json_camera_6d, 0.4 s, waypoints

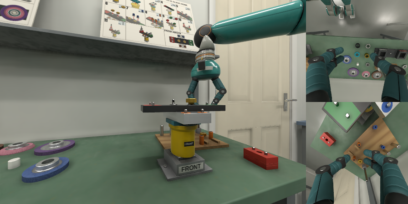R 179 9 354, -1 100 0, -86 0 51, 31, tips 0 -25 145, 12 23 146, -12 23 146. L -268 -76 55, 1 100 1, -96 1 -27, 64, tips 0 41 145, 12 -40 147, -12 -40 147. Base. Head -18 0. Camera 158, 0 -100 0
{"right": {"position": [0.179, 0.009, 0.354], "rotation": [-0.507, -0.005, -0.862, -0.862, -0.004, 0.507], "gripper": 0.031, "thumb": [0.000, -0.025, 0.145], "index": [0.012, 0.023, 0.146], "middle": [-0.012, 0.023, 0.146]}, "left": {"position": [-0.268, -0.076, 0.055], "rotation": [0.269, 0.005, -0.963, -0.963, 0.011, -0.269], "gripper": 0.064, "thumb": [0.000, 0.041, 0.145], "index": [0.012, -0.040, 0.147], "middle": [-0.012, -0.040, 0.147]}, "base": [0.000, 0.000, 0.000], "head": [-0.315, 0.001]}

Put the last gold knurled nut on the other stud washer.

{"right": {"position": [0.209, 0.078, 0.416], "rotation": [0.043, 0.005, -0.999, -0.999, 0.002, -0.043], "gripper": 0.032, "thumb": [0.000, -0.025, 0.145], "index": [0.012, 0.023, 0.146], "middle": [-0.012, 0.024, 0.146]}, "left": {"position": [-0.268, -0.075, 0.055], "rotation": [0.257, 0.007, -0.966, -0.966, 0.007, -0.257], "gripper": 0.063, "thumb": [0.000, 0.041, 0.145], "index": [0.012, -0.039, 0.147], "middle": [-0.012, -0.039, 0.147]}, "base": [0.000, 0.000, -0.001], "head": [-0.313, 0.001]}
